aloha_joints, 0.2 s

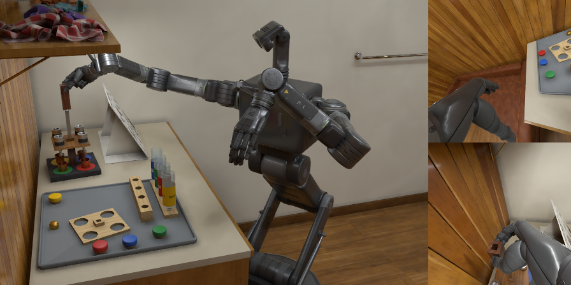R joints 108 78 -79 82 32 -95 128, 470 -713 1179, 66 -40 -64, -53 -84 -2, 24, tips 14 24 124, 23 63 126, 6 64 125, -10 43 56, -22 42 51. L joints 93 34 -52 105 63 -110 56, 499 148 1135, -1 0 -100, -100 0 1, 96, tips 15 12 123, 21 -106 124, 4 -106 125, -13 -107 122, -28 -104 102. Torso joints 264. Base. Camera 1539 786 1665, -75 -54 -38, -59 81 1
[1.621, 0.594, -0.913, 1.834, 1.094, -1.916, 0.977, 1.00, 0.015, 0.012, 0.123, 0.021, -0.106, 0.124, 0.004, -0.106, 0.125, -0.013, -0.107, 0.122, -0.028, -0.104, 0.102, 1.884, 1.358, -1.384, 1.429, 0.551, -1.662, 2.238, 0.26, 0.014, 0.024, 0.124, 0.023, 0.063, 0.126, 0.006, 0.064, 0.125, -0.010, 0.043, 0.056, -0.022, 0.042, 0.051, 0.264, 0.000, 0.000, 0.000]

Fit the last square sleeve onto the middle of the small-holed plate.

[1.620, 0.594, -0.913, 1.834, 1.094, -1.916, 0.977, 1.00, 0.015, 0.012, 0.123, 0.021, -0.106, 0.124, 0.004, -0.106, 0.125, -0.013, -0.107, 0.122, -0.028, -0.104, 0.102, 1.859, 1.372, -1.389, 1.447, 0.556, -1.649, 2.264, 0.10, 0.017, 0.046, 0.118, 0.022, 0.051, 0.122, 0.005, 0.054, 0.121, -0.010, 0.043, 0.055, -0.021, 0.041, 0.052, 0.264, 0.000, 0.000, 0.000]
